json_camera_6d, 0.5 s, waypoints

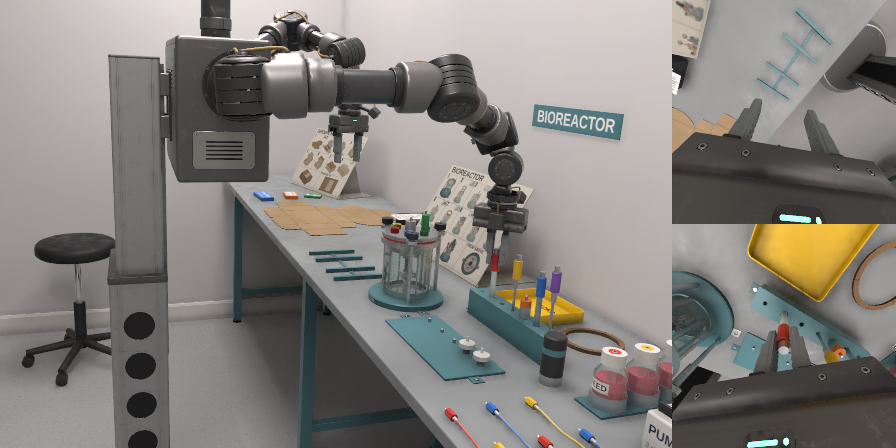R 360 79 1428, -5 97 24, 88 15 -44, 17. L 31 -187 1792, -5 97 24, -76 12 -64, 60. Base. Camera 552, 5 -97 -24
{"right": {"position": [0.360, 0.079, 1.428], "rotation": [0.467, -0.191, 0.863, 0.883, 0.154, -0.444], "gripper": 0.017}, "left": {"position": [0.031, -0.187, 1.792], "rotation": [0.645, 0.210, -0.735, -0.763, 0.119, -0.636], "gripper": 0.060}, "base": [0.000, 0.000, 0.000]}

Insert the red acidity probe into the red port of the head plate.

{"right": {"position": [0.361, 0.030, 1.416], "rotation": [0.460, -0.194, 0.867, 0.887, 0.152, -0.437], "gripper": 0.008}, "left": {"position": [0.031, -0.187, 1.791], "rotation": [0.640, 0.210, -0.739, -0.767, 0.118, -0.631], "gripper": 0.060}, "base": [0.000, 0.000, 0.000]}
